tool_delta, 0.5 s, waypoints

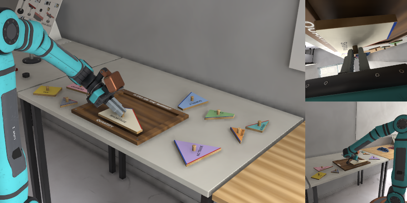R -110 722 1432, 73 57 -37, 45 0 89, 13. Base. Camera 776, 1 43 90, 100 -1 0

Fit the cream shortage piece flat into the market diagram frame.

R503500502500499500487 B500500500
